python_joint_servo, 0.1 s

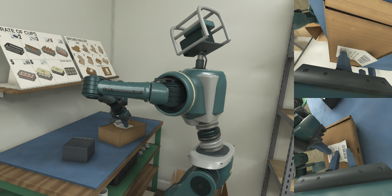R joints 80 13 -82 56 -70 86 -44, 519 -1 138, -32 42 -85, 94 0 -35, 22. L joints 93 34 -112 103 -71 38 145, 437 16 108, -1 -58 -82, 100 0 -1, 0. Torso joints 361. Base. Camera -321 973 518, 53 -82 -19, -83 -55 6
right.servo_j([1.389, 0.225, -1.435, 0.979, -1.214, 1.498, -0.776])
right.gripper.move(0.022)
left.servo_j([1.626, 0.601, -1.960, 1.791, -1.239, 0.667, 2.534])
left.gripper.move(0.000)
torso.move(0.361)
base.move(0.000, 0.000, 0.000)

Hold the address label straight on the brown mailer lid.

right.servo_j([1.426, 0.330, -1.427, 1.078, -1.252, 1.476, -0.799])
right.gripper.move(0.026)
left.servo_j([1.619, 0.593, -1.966, 1.784, -1.244, 0.665, 2.535])
